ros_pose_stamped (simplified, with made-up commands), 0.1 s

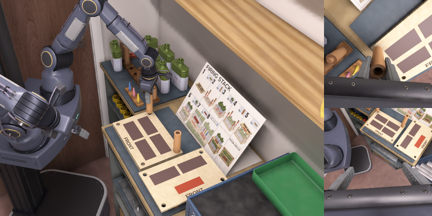R 349 -340 440, 10 54 -84, 98 -18 0, 110. L 475 205 130, 1 0 -100, -10 -99 0, 30. Base. Camera 789 -1114 1300, -14 73 -67, 98 20 1
right_pose: {position: {x: 0.3494, y: -0.3398, z: 0.4395}, orientation: {x: -0.737, y: -0.613, z: -0.220, w: 0.180}}
right_gripper: {position: 0.1100}
left_pose: {position: {x: 0.4751, y: 0.2053, z: 0.1305}, orientation: {x: -0.999, y: 0.052, z: -0.003, w: 0.001}}
left_gripper: {position: 0.0298}
base: {forward: 0.0000, left: 0.0000, turn_left: 0.000}

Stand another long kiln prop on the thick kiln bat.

right_pose: {position: {x: 0.3493, y: -0.3398, z: 0.4396}, orientation: {x: -0.738, y: -0.612, z: -0.220, w: 0.180}}
left_pose: {position: {x: 0.4757, y: 0.2051, z: 0.1225}, orientation: {x: -0.999, y: 0.051, z: -0.003, w: 0.000}}
left_gripper: {position: 0.0248}
